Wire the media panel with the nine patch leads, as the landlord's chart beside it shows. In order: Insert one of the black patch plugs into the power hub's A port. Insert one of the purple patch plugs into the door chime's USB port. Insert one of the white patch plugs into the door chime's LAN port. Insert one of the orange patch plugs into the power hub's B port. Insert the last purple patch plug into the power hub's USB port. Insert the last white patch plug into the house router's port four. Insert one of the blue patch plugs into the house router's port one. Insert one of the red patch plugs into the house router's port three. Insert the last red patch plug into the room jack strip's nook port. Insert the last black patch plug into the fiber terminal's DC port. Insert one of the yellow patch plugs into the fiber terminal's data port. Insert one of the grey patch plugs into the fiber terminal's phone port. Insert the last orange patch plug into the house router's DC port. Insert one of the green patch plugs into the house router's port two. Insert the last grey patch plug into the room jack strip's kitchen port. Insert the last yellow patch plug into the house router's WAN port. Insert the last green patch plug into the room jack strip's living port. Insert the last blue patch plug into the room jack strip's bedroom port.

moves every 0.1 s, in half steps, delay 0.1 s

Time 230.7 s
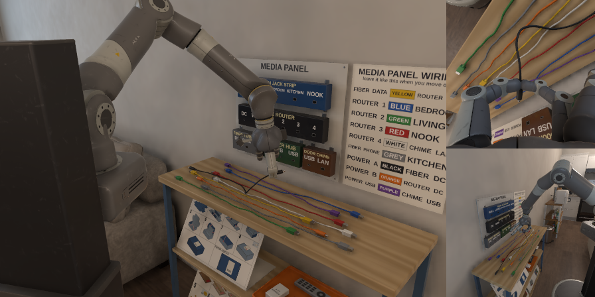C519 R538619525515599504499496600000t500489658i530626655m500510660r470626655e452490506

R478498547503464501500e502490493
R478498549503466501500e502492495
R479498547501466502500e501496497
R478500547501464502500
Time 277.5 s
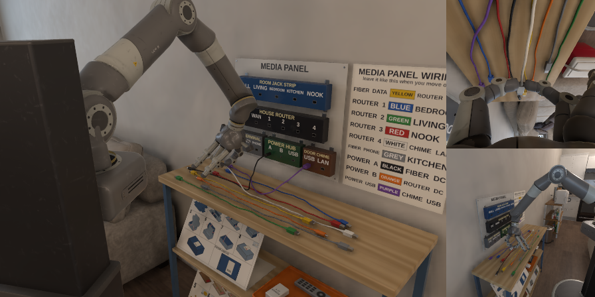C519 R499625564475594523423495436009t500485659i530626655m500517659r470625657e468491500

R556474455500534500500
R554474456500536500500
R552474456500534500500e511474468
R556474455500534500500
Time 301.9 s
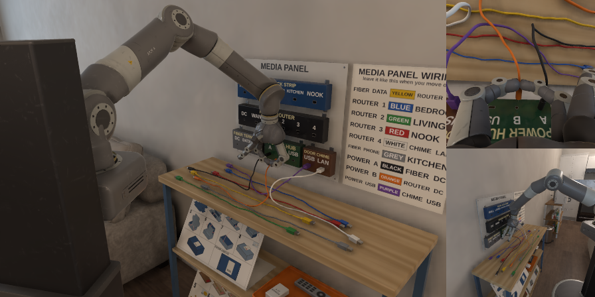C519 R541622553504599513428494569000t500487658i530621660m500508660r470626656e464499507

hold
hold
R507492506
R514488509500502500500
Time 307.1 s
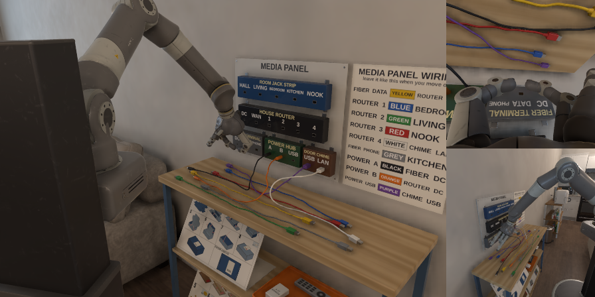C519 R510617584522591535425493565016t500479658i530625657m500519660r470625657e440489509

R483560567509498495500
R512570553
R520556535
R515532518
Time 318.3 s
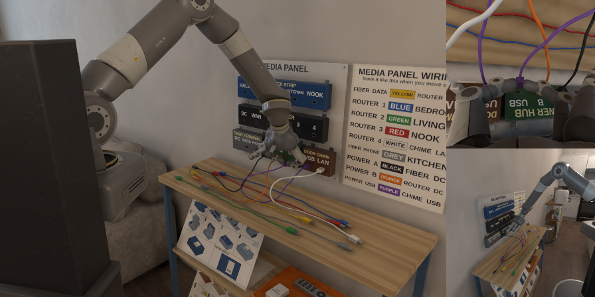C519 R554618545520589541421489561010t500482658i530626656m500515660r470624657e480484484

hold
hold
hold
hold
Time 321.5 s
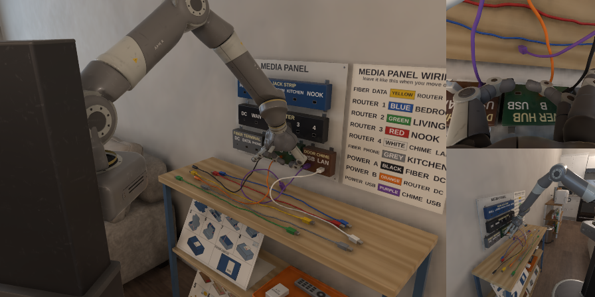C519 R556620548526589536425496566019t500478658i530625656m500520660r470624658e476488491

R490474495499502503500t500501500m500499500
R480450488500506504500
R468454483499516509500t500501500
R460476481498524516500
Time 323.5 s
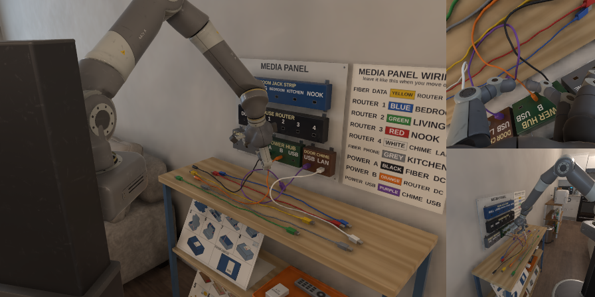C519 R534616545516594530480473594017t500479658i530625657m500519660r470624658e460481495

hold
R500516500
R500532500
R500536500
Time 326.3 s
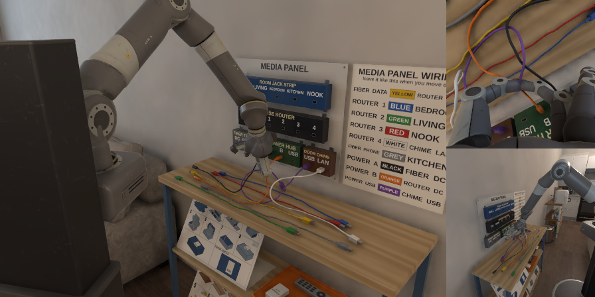C519 R534625545516594530480473594000t500488657i530616664m500507659r470616664e464485497

Ri500492505r500493505
R499496498i500492505
R502476495i500493504
R504454494497498499500t500510494i500492504m500484490
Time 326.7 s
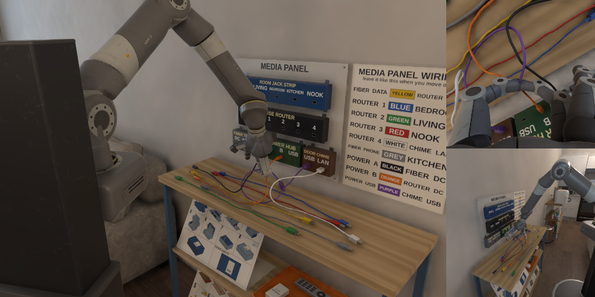C519 R534624545516594530480473594000t500488657i530607670m500507659r470607671e464485497

R505444490t500508496i500493504m500487493
R504444488496496500500t500508495i500494503m500486492
R506444487494492500500t500509495i500495502m500485491
R503444492493490498500t500510494m500483489
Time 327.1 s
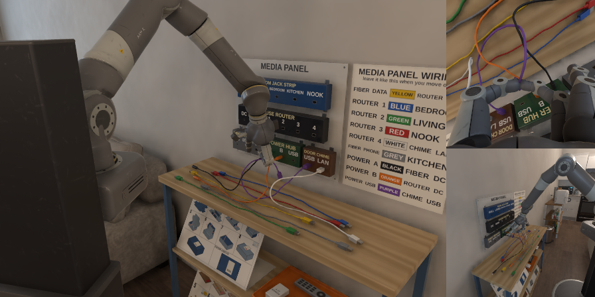C519 R535612543516595528477476594000t500488658i530598675m500507660r470606672e459480495

R501444491491488499500t500511493i500497501m500482488
R497444493491486499500e480478486
R500444494490486497500e482478486
R500446494490488497500
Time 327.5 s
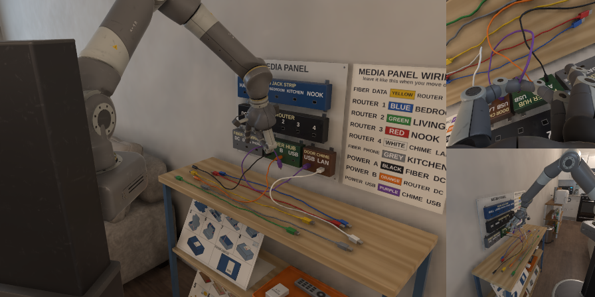C519 R535599541514596524467482593000t500488657i530595676m500507659r470606672e453474492

R499462496493490498500
R499478498496494500500
R500490500
R500494500498498501500
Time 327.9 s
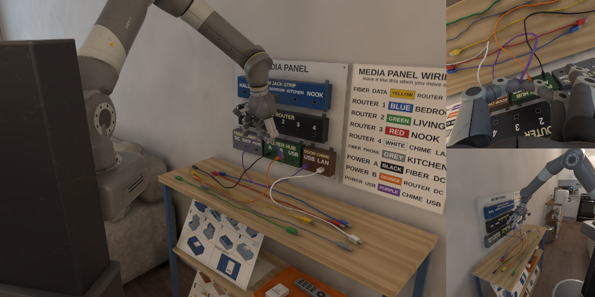C519 R535592540514597521461486591000t500488657i530595676m500507659r470606672e450471490

hold
R500500500500500500500
hold
hold
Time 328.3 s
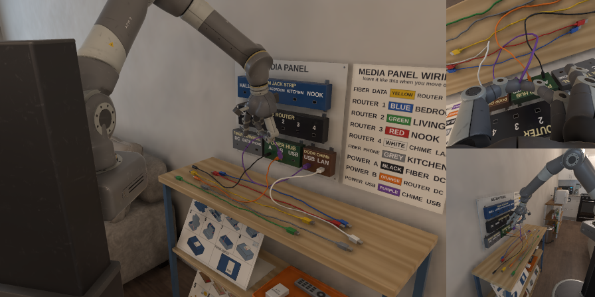C519 R535592540514597520461486591000t500488657i530595676m500507659r470606672e450471490

hold
R486496508497486499500
R472494517497472497500
R465494520497468497500
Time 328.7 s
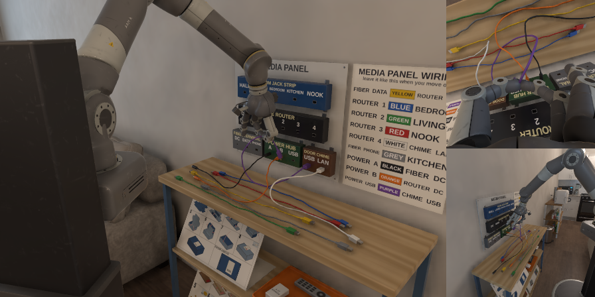C519 R533591541513597520454488588000t500488657i530595676m500507659r470606672e449471490

R465496520495470498500
R467498521495470498500
R469498525495468498500
R470498527497468497500
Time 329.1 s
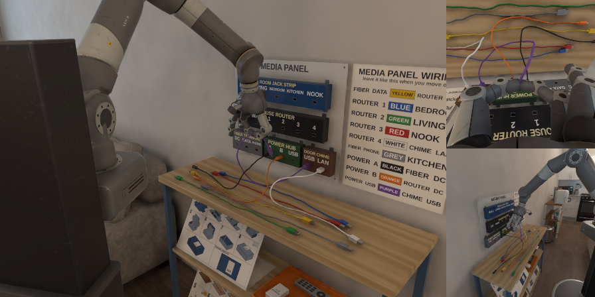C519 R525591546510597520434492575000t500488657i530595676m500507659r470606672e447469489

R471502530497468497500
R474504533496470495500
R476508537496470495500
R477508539498468494500
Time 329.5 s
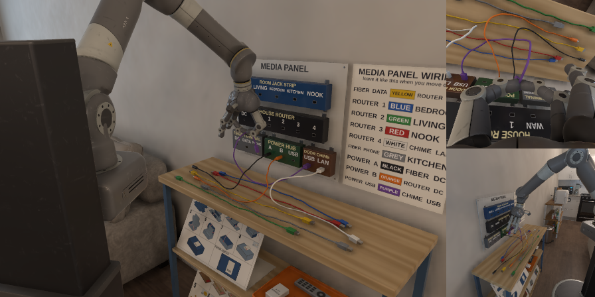C519 R519591553509598519418496557000t500488657i530595676m500507659r470606672e445470491

R478508538498468494500e503508507
R477508539498470494500
R478512538499470496500
R481526540498470494500
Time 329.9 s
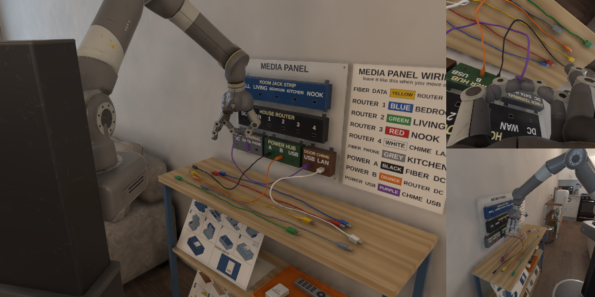C519 R514593561508598519406501535000t500488657i530595676m500507659r470606672e445472493

R489540538500470494500
R497556536500476496500
R506566528500482496500
R509572522500486496500
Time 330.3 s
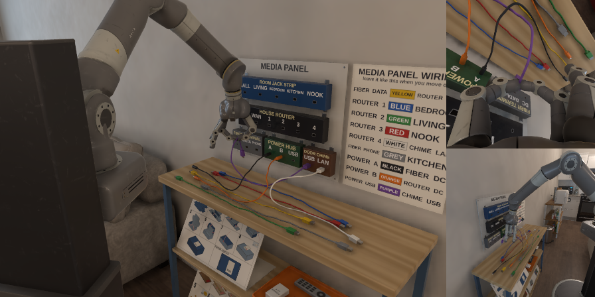C519 R512603569508598519401505516000t500488657i530595676m500507659r470606672e447478499

R508570521500488496500
R507562519500490496500e523538521
R508548514501492497500e522530513
R505528509501494497500
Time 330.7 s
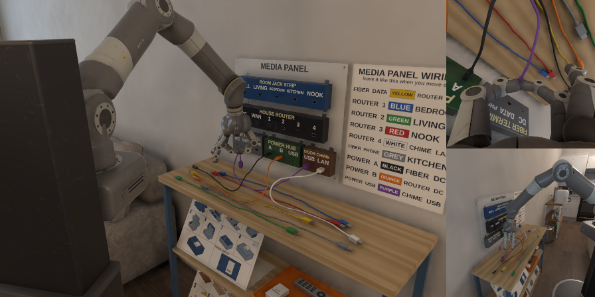C519 R514618574509598520401508507000t500488657i530595676m500507659r470606672e451488505

R503514501
hold
R500502500502500499500
hold
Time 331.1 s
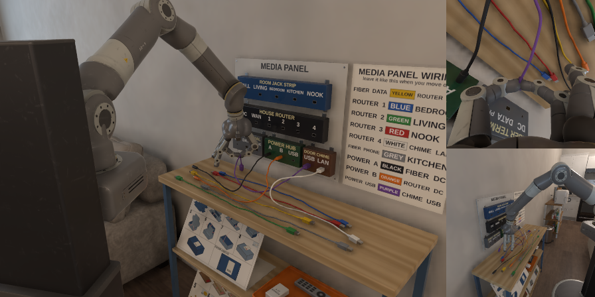C519 R514621575509597520400509505000t500488657i530595676m500507659r470606672e453491507

hold
hold
R500502500
R499516496
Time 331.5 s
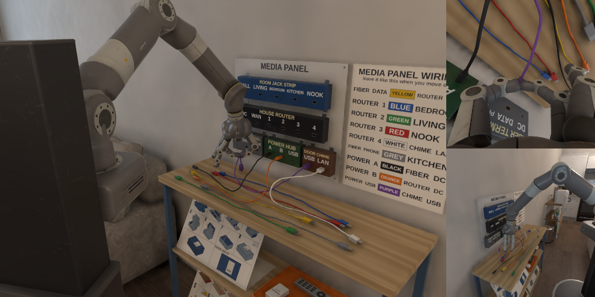C519 R514621575510597521401509505000t500488657i530595676m500507659r470606672e453491507

R495530493
R493536488501500502500
R491534482
R489530478501502502500
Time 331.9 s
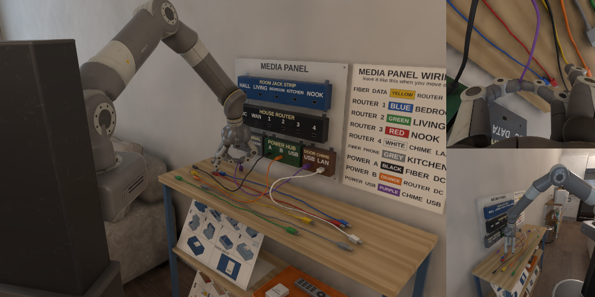C519 R513627573509597521400508505000t500488657i530595676m500507659r470606672e454493508

R487528477500502504500
R491530478500502506500
R495532476500502506500
R494532479501502508500
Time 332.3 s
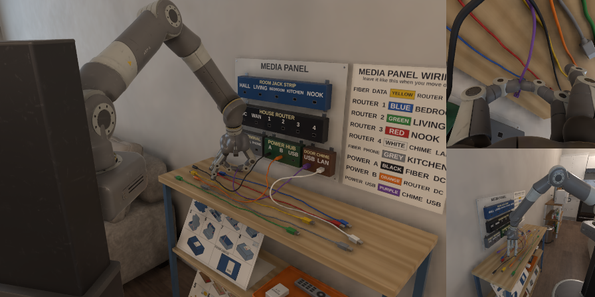C519 R511634568506598521400505506000t500488657i530595676m500507659r470606672e457494507

R495530481502502510500
R496522484501500508500
R498512490500500504500
hold
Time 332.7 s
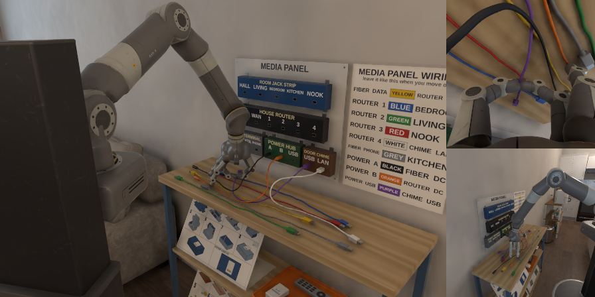C519 R510640564500598521400499507000t500488657i530595676m500507659r470606672e462497506

R499506498
hold
hold
hold
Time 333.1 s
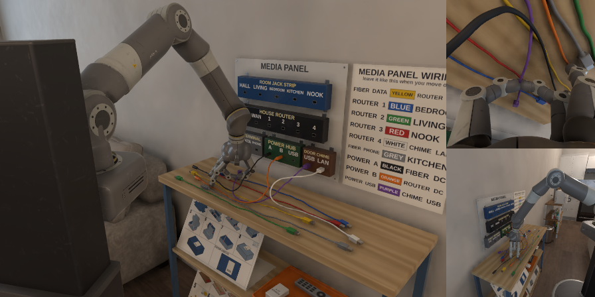C519 R510640564499598521400498508000t500488657i530596676m500507659r470606672e463497506

hold
Rt500509495i500503499m500486491r500505497
Rt500500498i500514493m500497496r500510493
Rt500492501i500521488m500509500r500515488
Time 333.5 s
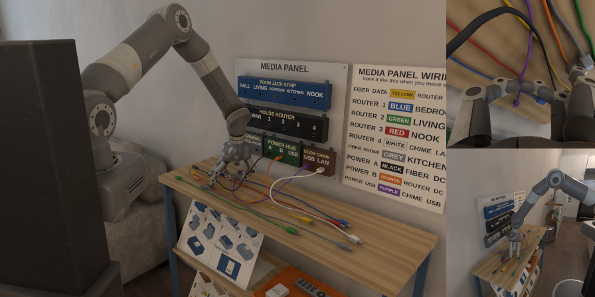C519 R510640564499598521400498508000t500488657i530597675m500507659r470608670e463497506

Rt500490501i500516490m500513501
Rt500490501i500515489m500512501r500509492
R500498500t500494501i500511491m500507501
Rt500498500m500502500
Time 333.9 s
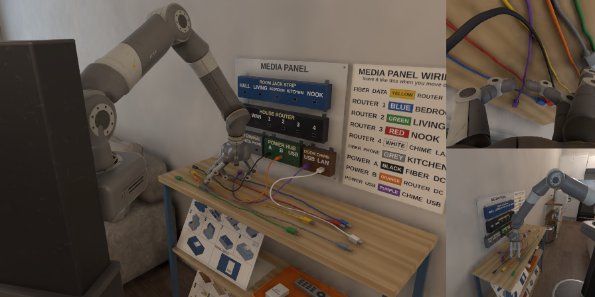C519 R510640564500598521400498507019t500478658i530620661m500520660r470617663e463497506

Rr500507494
Ri500502498
Rr500505496
Rr500503497
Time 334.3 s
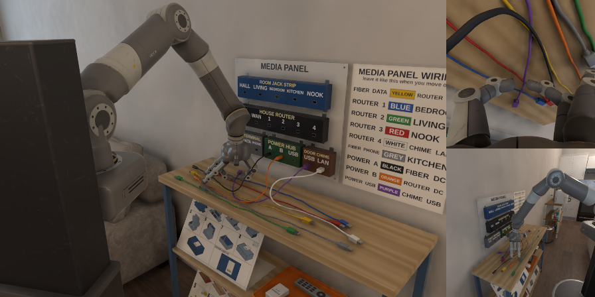C519 R510640564500598521400499507020t500477658i530623659m500521660r470622659e463497506

Ri500503497
R502488510e505496496
R504470528504502500500e502490493
R507468547509504501500
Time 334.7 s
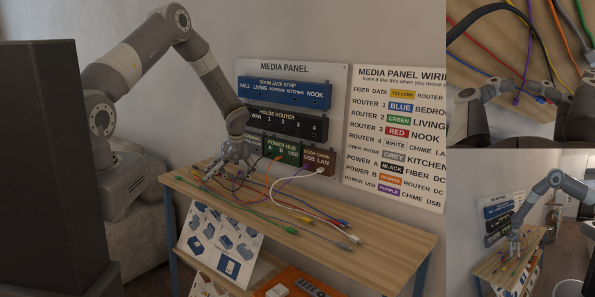C519 R510639565500598521400498508020t500477658i530623659m500521660r470624657e463497506

R507480557511504502500
R509492563512504504500
R512494564514504503500
R509494550511504502500
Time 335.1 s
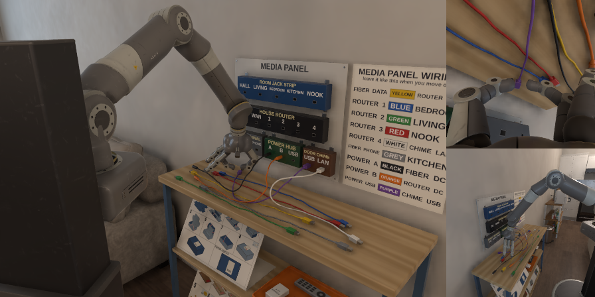C519 R512634578499596530401496511020t500477658i530623659m500521660r470625657e464498506

R506496532508502499500
R502498516
R500500506503500501500
R501500502
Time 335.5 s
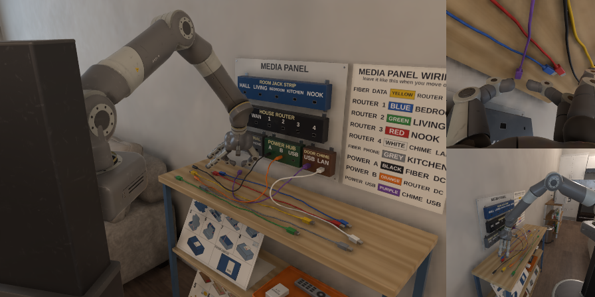C519 R513634585499594534401495512020t500477658i530623659m500521660r470625657e465501507

hold
hold
R500502500500502500500t500501500i500502498m500499500
R499524503500508500500m500498499
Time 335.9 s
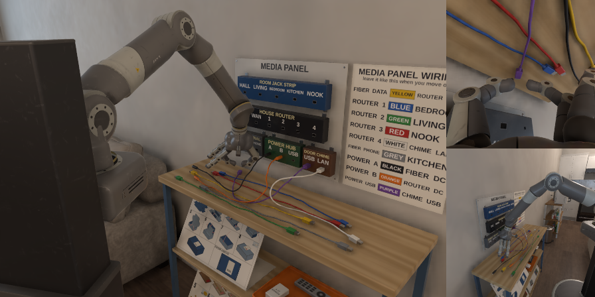C519 R513634585499594535401494512020t500477658i530623659m500521660r470625657e466501507

R498546505502514499500t500505498i500499500m500492497r500495504
R500548504501512497500t500502499i500503498m500497499r500500501
R501534502t500505498i500501499m500493497r500496504
R501520502500502500500t500499501i500505496m500503502r500503498e510516503
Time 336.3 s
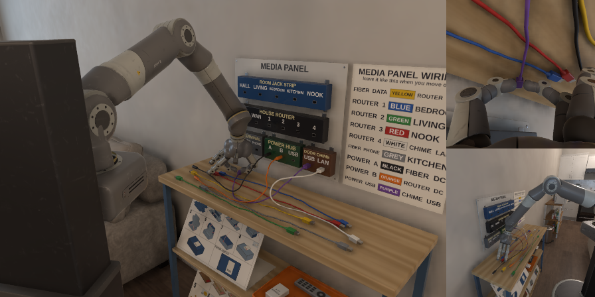C519 R513642586502594535402495520012t500480657i530620661m500516658r470623659e465506510

R500512500i500505496
R498510501i500506495m500505502
Rm500502501
hold
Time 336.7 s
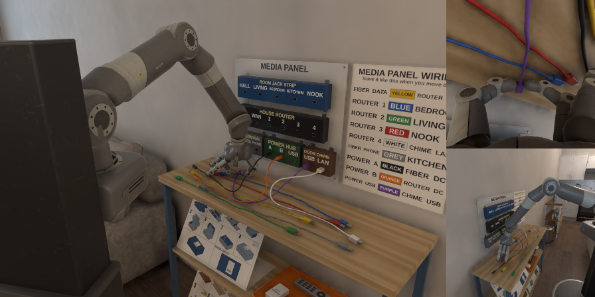C519 R513645586502594535402494520016t500480657i530626656m500519660r470624658e467509510

hold
Rt500504501i500500499m500496500
Rt500505501i500499500m500495500
Rt500505500m500495500
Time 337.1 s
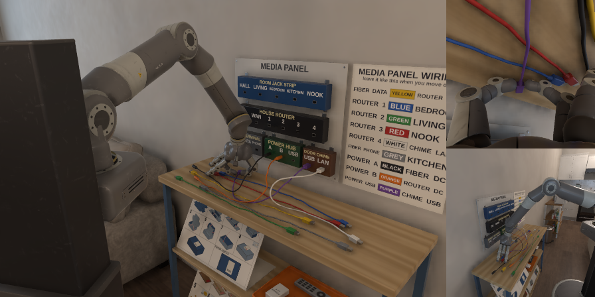C519 R513644586502594535402494520013t500481658i530625657m500517660r470624658e467509510

Rt500502498i500500499m500495497
Rt500508495i500498502m500486492r500497502
Rt500514491i500494505m500477485r500494505
R502502499t500515490i500490508m500475484r500491507
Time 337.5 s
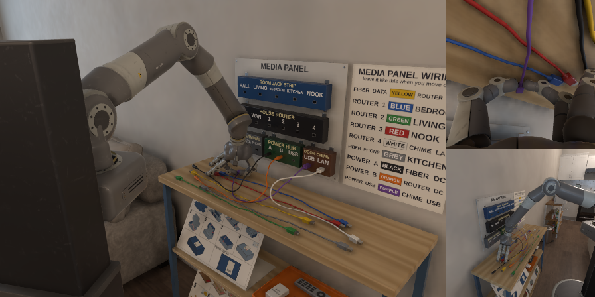C519 R512644586501594535402493520009t500483658i530623658m500515660r470620661e467509510

R502492499t500516490i500489509r500493505
R504484499i500488509r500495503
R501480497i500491507m500475484r500499501
R499476496t500517489
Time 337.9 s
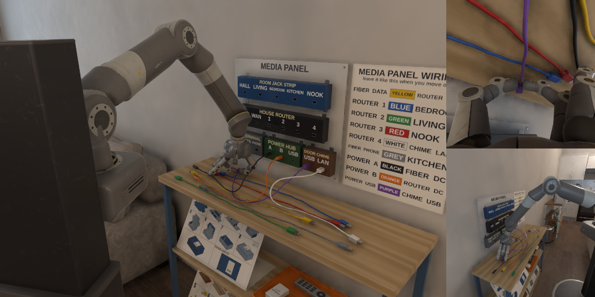C519 R512642586501594535402493520008t500483659i530612668m500514660r470606672e467507509

R496474495
R497476497
R497486499i500499500r500500499
hold
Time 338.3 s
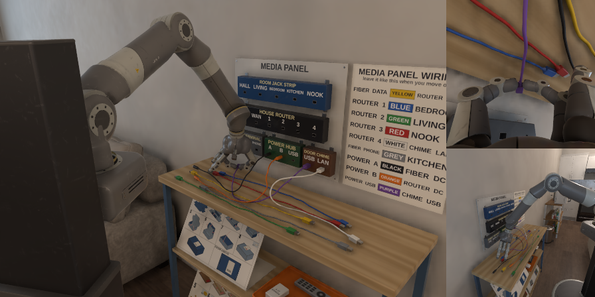C519 R512637585502594535402495520008t500483659i530609670m500514660r470608670e464503508

R500500500
Ri500495503
Ri500508494r500506496
Ri500514490r500506496
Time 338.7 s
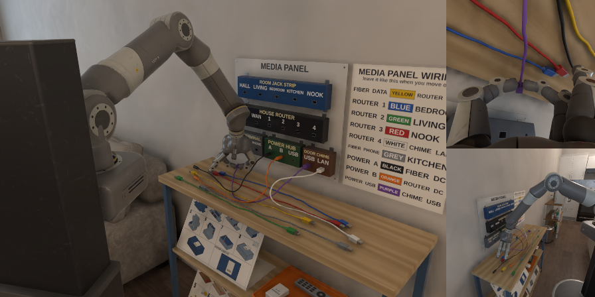C519 R512637585502594535402495520008t500483659i530605671m500514660r470602674e464502508

hold
Ri500513489r500506496
hold
hold
